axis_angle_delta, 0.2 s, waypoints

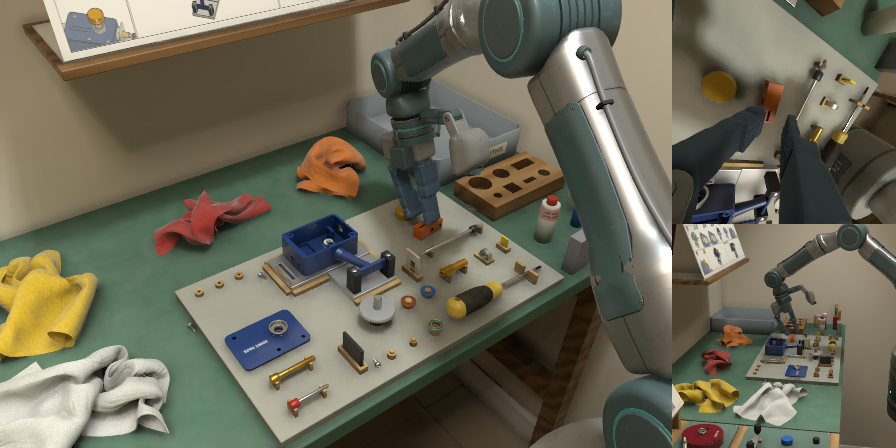R 545 -251 67, -36 1 -93, -93 -1 36, 25. Base. Camera 13 436 695, 59 -53 -60, -66 -75 0

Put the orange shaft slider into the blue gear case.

position: 0.3 -1.6 0.0; rotation: -0.46 -0.02 0.89 1.1
base: 0.0 0.0 0.0
